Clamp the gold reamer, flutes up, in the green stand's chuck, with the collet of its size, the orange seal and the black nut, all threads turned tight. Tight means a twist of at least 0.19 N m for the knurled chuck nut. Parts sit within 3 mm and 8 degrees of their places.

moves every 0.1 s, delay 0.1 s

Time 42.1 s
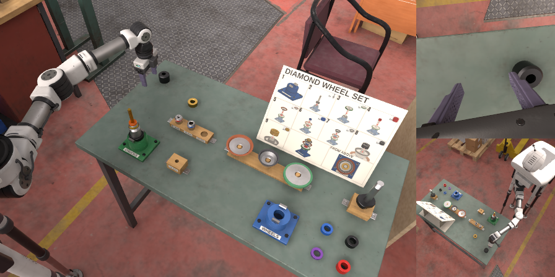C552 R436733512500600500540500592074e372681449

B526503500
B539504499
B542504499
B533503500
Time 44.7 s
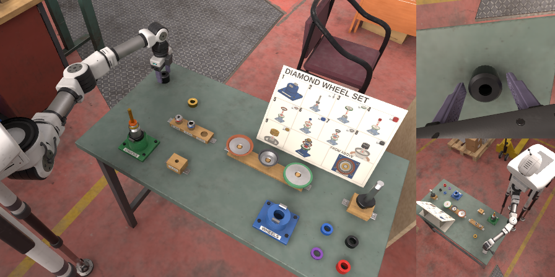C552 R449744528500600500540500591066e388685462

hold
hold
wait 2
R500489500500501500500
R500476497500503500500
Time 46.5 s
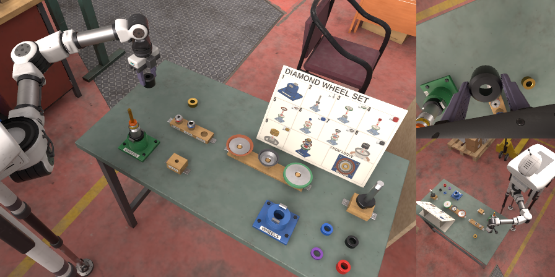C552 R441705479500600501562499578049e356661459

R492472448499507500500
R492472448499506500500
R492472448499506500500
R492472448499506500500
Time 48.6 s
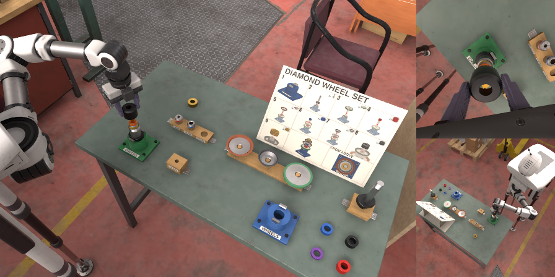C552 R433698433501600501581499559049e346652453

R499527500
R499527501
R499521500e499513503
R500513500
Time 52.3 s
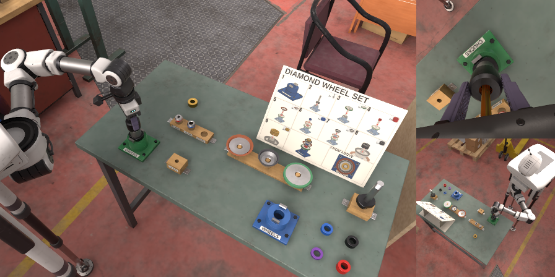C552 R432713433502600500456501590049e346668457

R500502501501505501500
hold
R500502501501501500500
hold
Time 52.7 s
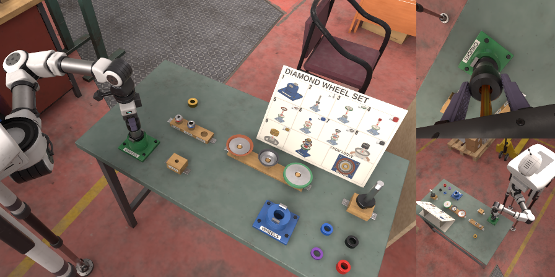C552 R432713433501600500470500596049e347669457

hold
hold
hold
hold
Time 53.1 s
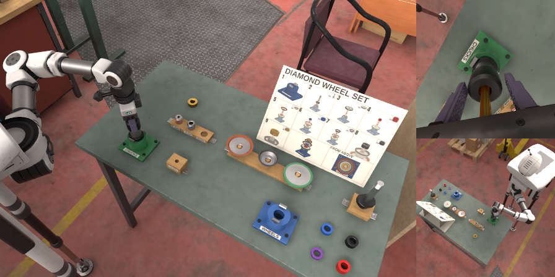C552 R432714434501600501471500596060e347669457

R500500500500477500500e498489498
R500500500500454500500
R500500500500442499500
R500500500500441499500
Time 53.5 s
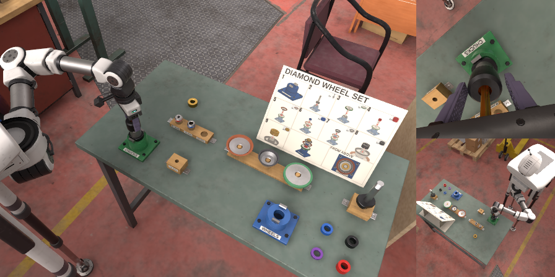C552 R432714433501600501435500576060e346665457

R500500500500441499500
R500500500500442499500
R500500500500442498500
R500499500500441498500
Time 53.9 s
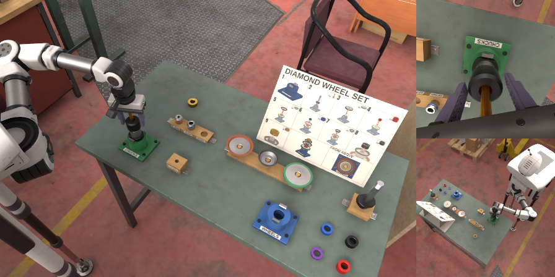C552 R433714433501600501400501502060e345657454

R500499500500441498500
R500500500500442499500e499492497
R500500500499442499500
R500500501499442498500e499502500
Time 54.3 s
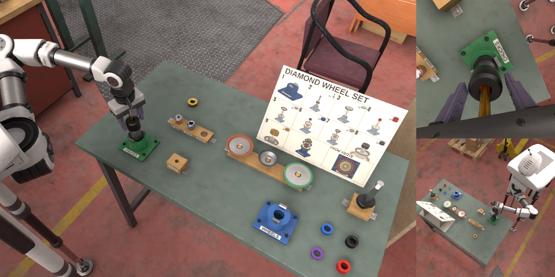C552 R432714433501600501431502427060e344650452

R500500501500441499500e499501501
R500500500500441499500e500498500
R500500500500442499500e500500500
R500500500500442499500e499501500
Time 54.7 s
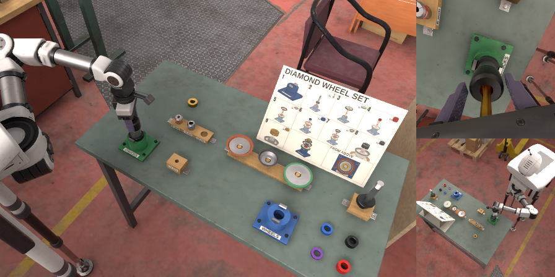C552 R432714434501600501508501400060e344650452

R500500500500442499500e500505502
R500500500500441499500
R500500499500441499500e500502501
R500500500500441499500e500500500
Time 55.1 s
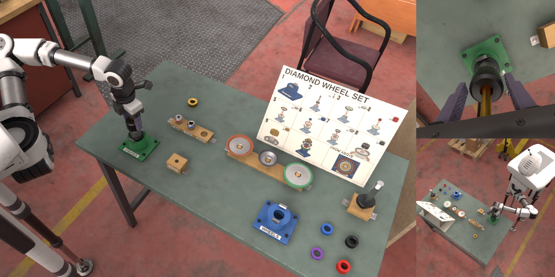C552 R432714434501600501580500439060e344650452

R500500500500442498500e500502500
R500500501500442499500e500498499
R500500500500442499500e500504502
R500500500500445499500e501502501
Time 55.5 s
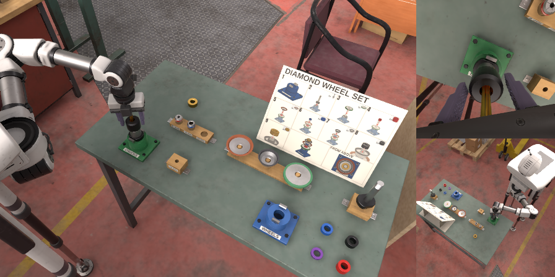C552 R432714434501600501598499518060e344650452

R500500499500463499500
R500500500500483500475
R500500500
R500500500500499500500
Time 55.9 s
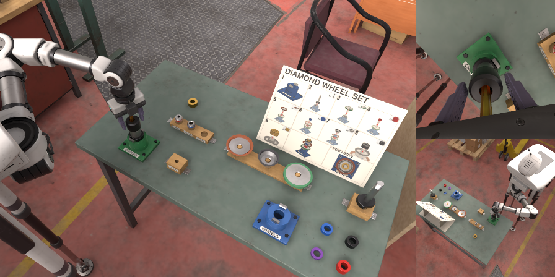C552 R432714433501600501581499559060e344650452

hold
R500500500
hold
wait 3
R500500500500523500500e500512504
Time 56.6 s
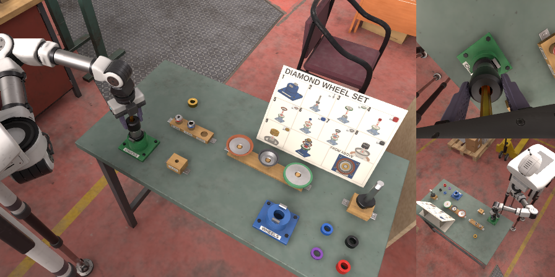C552 R432714433501600501581499559049e344649452

R500500500500547501500
R500500500500558501500
R500500500500558501500
R500501500500558502500e503524508
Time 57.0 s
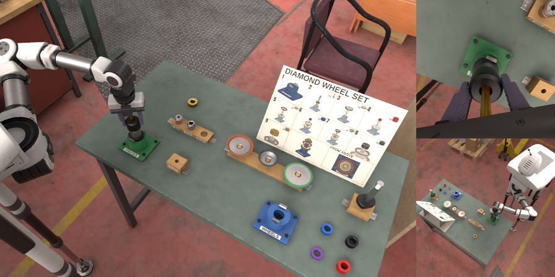C552 R433714434502600501600498501049e345656454

R500501500500559502500
R499501500500559502500
R499501500500559502500
R499501500501558502500
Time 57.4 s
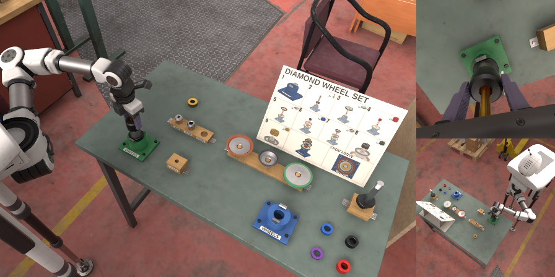C552 R433714433502600501567499426049e345665456

R499501500501558502500e503497500
R499501500502559502500
R499501500502559502500e502500501
R499501501502559502500e500496500
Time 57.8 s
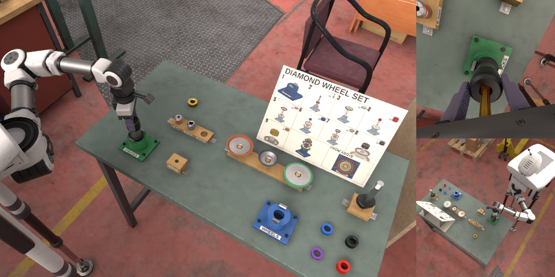C552 R433714433502600500490500400049e346668457

R499501501502558502500
R499501501502558501500e501501500
R499501501501559501500e499495499
R499501501501559501500
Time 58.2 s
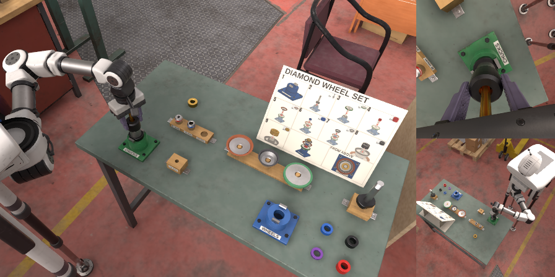C552 R433714433501600500420501440049e347669457

R499501501501558501500e499504501
R500501501501558501500e499495499
R500501501501559501500
R500501501501559501500e500504501
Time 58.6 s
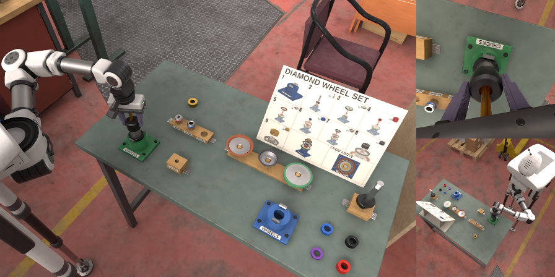C552 R432714433502600501402501520049e346668457

R500501501500558502500e500496500
R500501501501558502500
R500501501501555502500
R500501501501537502500
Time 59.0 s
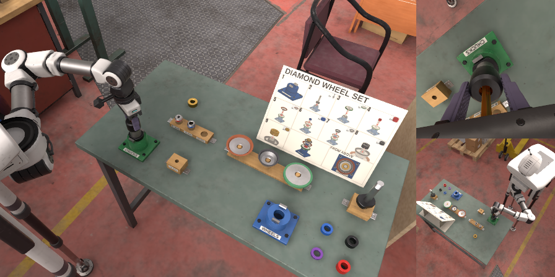C552 R432714433502600500449501586049e346669457

R500501501501517501512
hold
hold
R500500501501500501500
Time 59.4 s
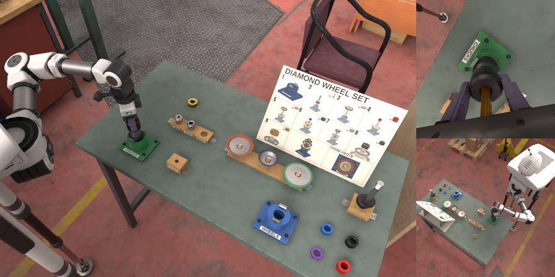C552 R432714433502600500471500596051e347672458

R500500500
hold
hold
hold
hold
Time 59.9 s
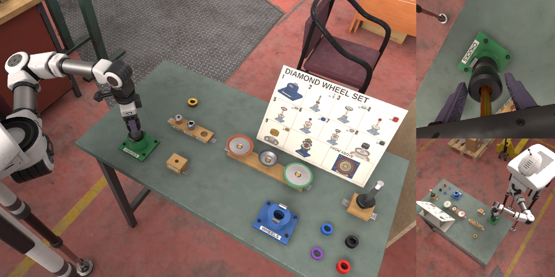C552 R432714433501600501471499596061e347671458

R500500500500477499500
R500500500500454499500
R500500500500442499500
R501500500500441499500
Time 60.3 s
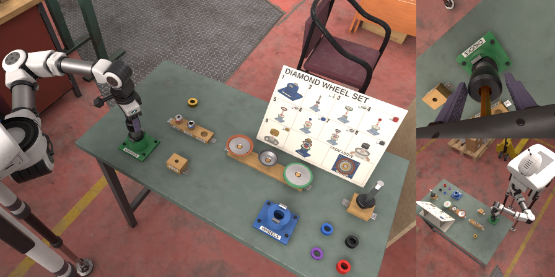C552 R432714433501600501435500576061e346669457

R500500501500441499500
R500499501500442499500e496478494
R500500500500442498500
R500500500500441498500
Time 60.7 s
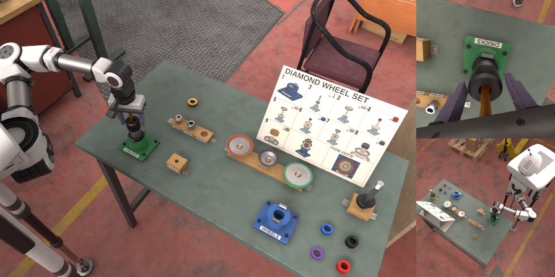C552 R432714434501600501400501502061e345660455

R500500500499441498500
R500499500499442499500
R500500500500442499500e500487496
R500500500500442499500e500495498
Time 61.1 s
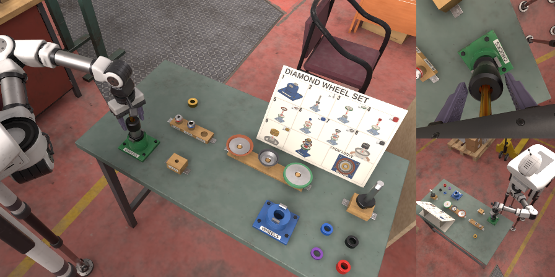C552 R432714433501600501431501427061e344652452

R500500500500441498500e499497498
R500500500500441499500e499502501
R500500500500442499500
R500500500500442499500e500502501
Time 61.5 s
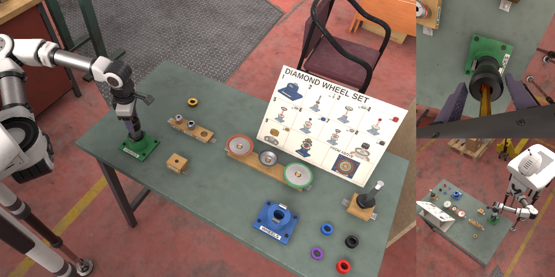C552 R432714433501600501508501400061e344650452

R500500500500441499500e499499500
R500500500500441498500e500506502
R500500500500442498500e499499499
R500500500500442499500e500502501
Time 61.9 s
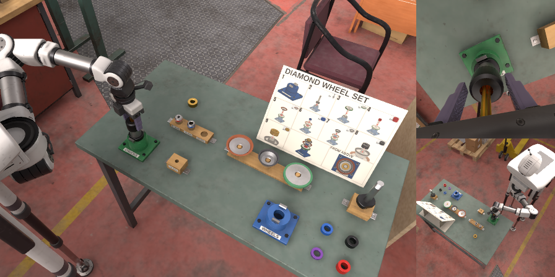C552 R432714433501600501580500439061e344650452

R500500500500441499500e501500500
R501500500500441499500e500497500
R500500500500442499500e500501501
R500500500500445499500
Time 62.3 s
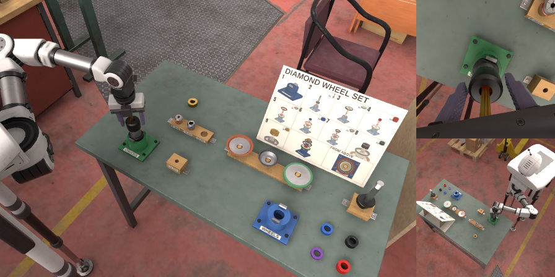C552 R432714434501600501598499519061e344650452

R500500500500463499500
R500500500500484499475
R500500500500496500500
hold
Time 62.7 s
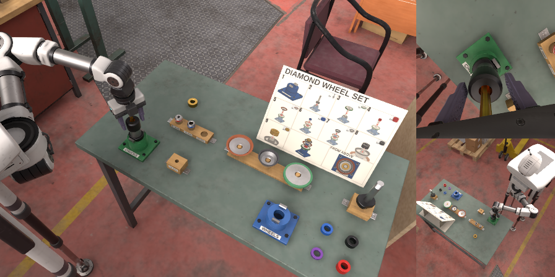C552 R432714433501600502581498559061e344648451

R500500500
hold
hold
hold
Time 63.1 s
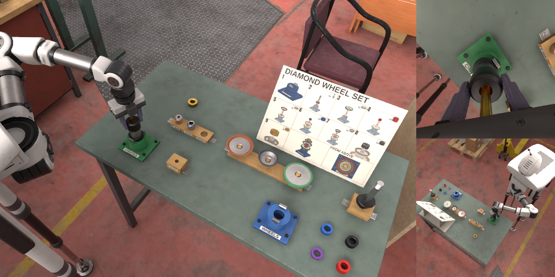C552 R432714433501600501581499559049e345647451

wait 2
R500500500500523500500
R500500500500546501500e499521508
R500500500500558501500
R500500500500558501500
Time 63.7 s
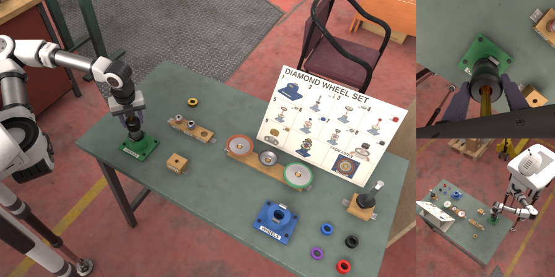C552 R432714433501600502598499521049e344651452

R500500500500558502500
R500500500500558502500
R499500500500559502500
R499500500501559502500e505521506
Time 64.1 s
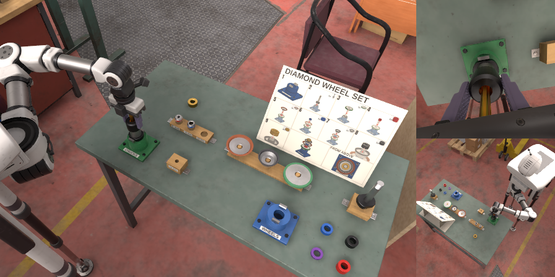C552 R433714433502600501582499442049e345660455

R499500500501559502500
R499500500501559502500
R499500500501558502500e503498500
R499500501502558502500
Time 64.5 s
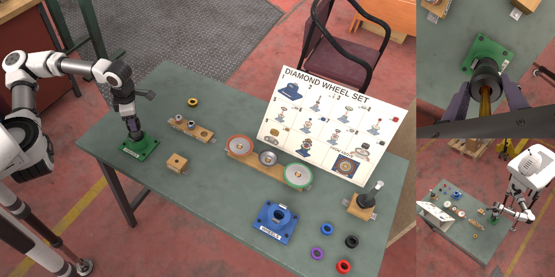C552 R433714433502600500511500401049e346669457

R499500501502559502500e503501501
R499500501502559501500e499494499
R499500501501558501500
R499500501501558501500e501504501
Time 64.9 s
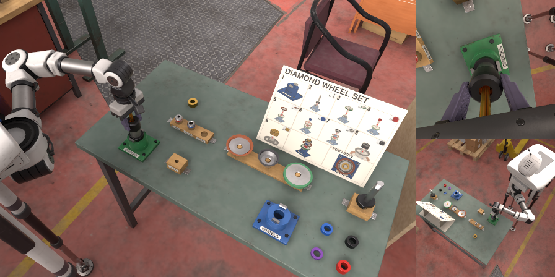C552 R433714433502600500434501425049e346669457

R500500501501559501500e501494499
R499500501501559501500
R499500501501559501500e500504501
R500500502501558501500e501495499
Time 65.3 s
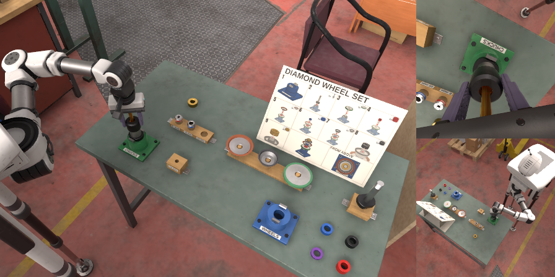C552 R432714433502600500400502499049e346668457

R500500501501558501500
R500500501501558501500e502503501
R500500502501559502500e501495500
R500500501502555502500e502490499
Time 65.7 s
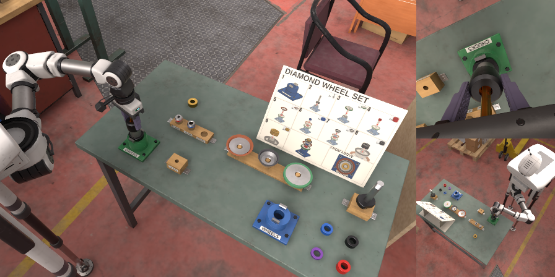C552 R432714433502600500432502573049e346670457

R500500501502537501500
R500500501502517501512
hold
R500500501502501501500
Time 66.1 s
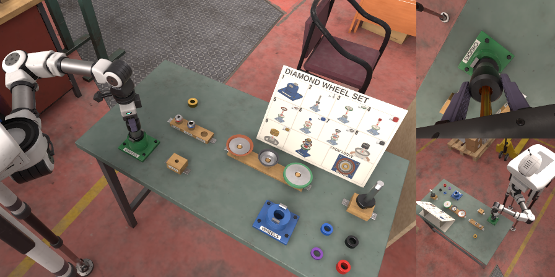C552 R432714433502600500471501596049e346669457

hold
hold
R500500500501500500500
hold
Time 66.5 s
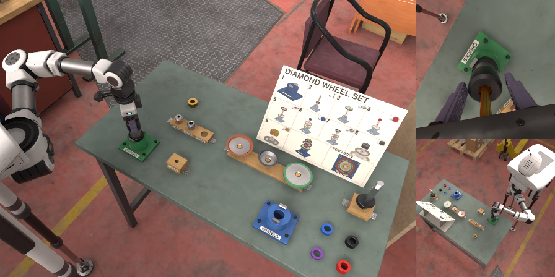C552 R432714433501600501471499596061e347669457

hold
hold
R500500500500477500500
R500500500500453499500
R500500501500442499500
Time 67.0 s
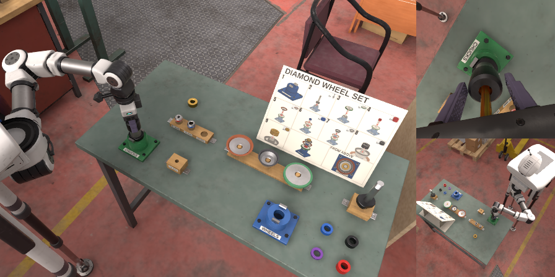C552 R432714433501600501461500592061e346668457

R500500500500442499500
R500500500500442499500
R500500500500441499500
R500500500500441498500
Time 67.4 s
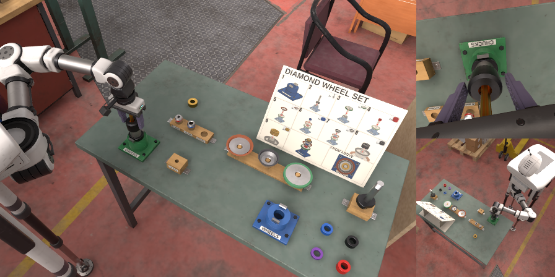C552 R432714433501600501406500533061e345660455

R500500500500441498500
R500500500499442498500
R500499501499442498500e499487495
R500499500500442499500e500493498
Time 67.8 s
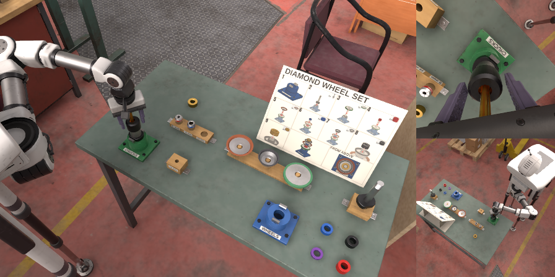C552 R432714433501600501412502452061e344651452

R500500500500441499500e501502501
R500501500500441499500e500503501
R500500500500442498500e499498499
R500500500500442499500e500501501
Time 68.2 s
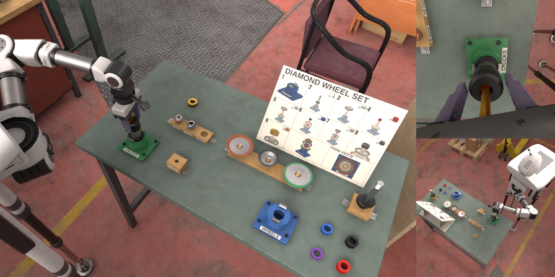C552 R432714434501600501477502403061e344651452

R500500500500441499500
R501500500500441499500e500503502
R500500500500442498500
R500500500500442498500e499503501
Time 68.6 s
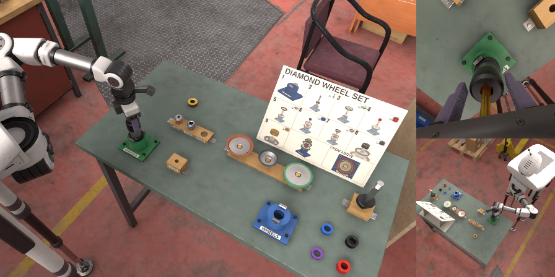C552 R432714434501600502557501418061e345649452

R499500500500441499500e500500500
R500500500499441499500e501505502
R500500500499442499500e500501500
R500500500500442499500e500498499
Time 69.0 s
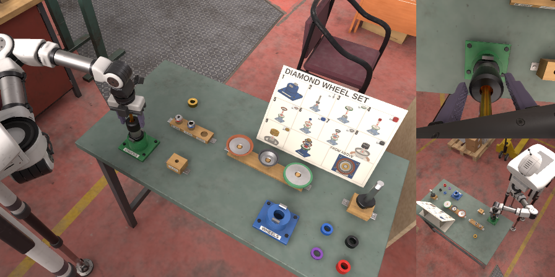C552 R432714433501600501599499487061e344650452

R500500500500445499500e501503501
R500500500500463499500
R500500500500484500475
R500500500500496500500
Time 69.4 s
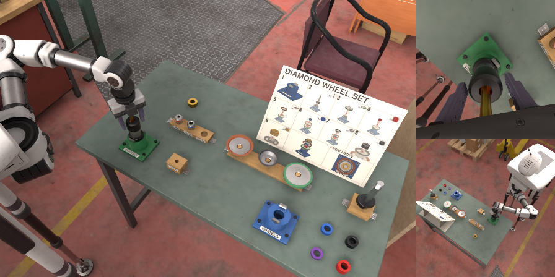C552 R432714433501600501583498556061e344651452

R501500500500499500500
R500500500
hold
hold
hold
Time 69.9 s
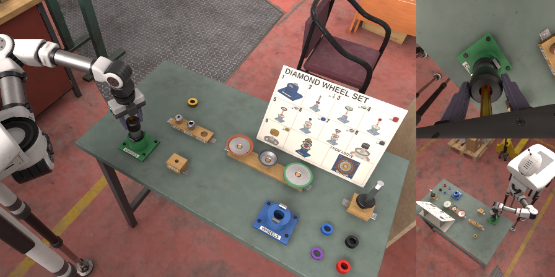C552 R432714433501600501581499559049e344650452

hold
R500500500500523500500e501513504
R500500500500546501500
R500500500500558501500
R500500500500559502500
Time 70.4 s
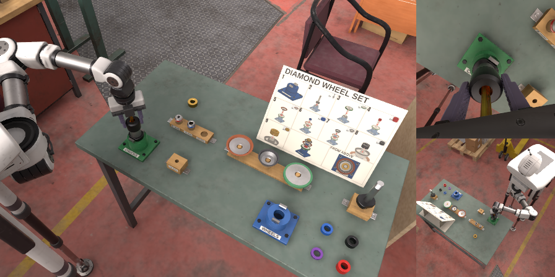C552 R432714434502600501598498522049e344655453

R500500500500559502500
R500501500500558502500
R499501500501558502500e504521506
R499501500501559502500
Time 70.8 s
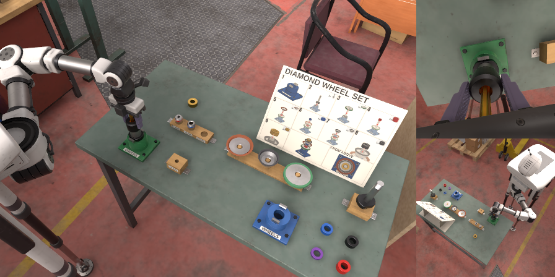C552 R433714433502600501582499442049e345663456

R499501500501559502500
R499501500501559502500e502498500
R499501500501558502500
R499501500502558502500
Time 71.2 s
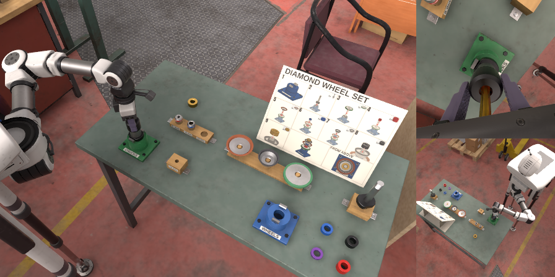C552 R433714433502600500511500401049e346669457

R499501501502559501500e501495499
R499501501502559501500
R499501501502558501500
R499501501501558501500e499496499
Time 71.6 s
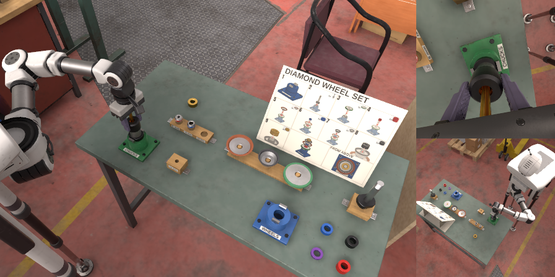C552 R433714433501600500434501425049e346668457

R499501501501559501500e499492498
R499501501501559501500
R500501502500559501500e500497499
R500501502500558501500
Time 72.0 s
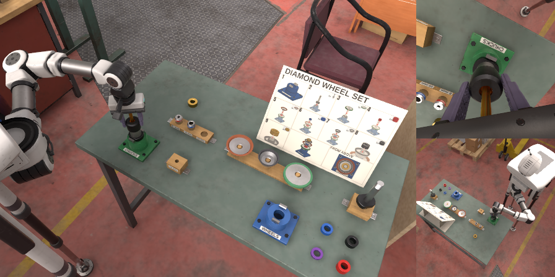C552 R433714433502600501400502499049e347669457

R500501501501558501500e500504501
R500501501501558502500e501495500
R500501502501559502500e501492499
R500501501501555502500
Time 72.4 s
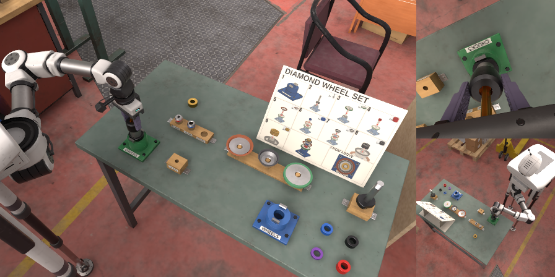C552 R432714433502600500432501573049e346669457

R500500501501537501500
R500500501501516501511
R501500501501504501500
R501500501501501500500
